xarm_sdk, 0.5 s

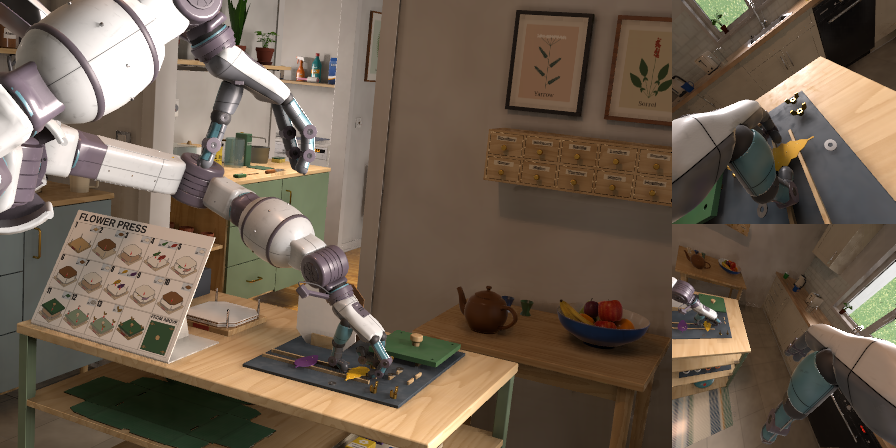R 393 -514 532, 1 -1 -100, 100 0 1, 119, tips 21 -14 152, 30 130 154, 6 130 155. L 772 -83 10, 0 0 -100, -69 72 0, 29, tips 24 -24 133, 25 -92 135, 9 -54 93. Base. Camera 69 -1783 687, 34 92 -18, 94 -33 8
right.set_servo_cartesian([392.6, -513.9, 532.3, 179.5, 0.6, 90.0])
right.set_gripper_position(850)
right.move_thumb(21.3, -13.6, 151.9)
right.move_index(29.9, 129.6, 153.6)
right.move_middle(5.8, 130.3, 154.5)
left.set_servo_cartesian([772.4, -83.2, 10.5, -179.9, -0.1, -136.2])
left.set_gripper_position(207)
left.move_thumb(24.0, -23.6, 133.2)
left.move_index(24.7, -92.1, 134.8)
left.move_middle(8.8, -53.9, 93.1)
base.move(0.0, 0.0, 0.0)

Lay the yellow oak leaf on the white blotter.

right.set_servo_cartesian([392.6, -514.1, 532.3, 179.5, 0.5, 90.0])
right.move_thumb(21.2, -13.5, 151.9)
right.move_index(30.0, 129.5, 153.6)
right.move_middle(5.7, 130.2, 154.5)
left.set_servo_cartesian([772.5, -83.2, 10.5, -179.9, -0.1, -136.2])
left.set_gripper_position(148)
left.move_thumb(24.1, -26.9, 133.3)
left.move_index(25.0, -86.7, 134.9)
left.move_middle(8.8, -53.9, 93.2)
base.move(-0.1, 0.1, 0.0)
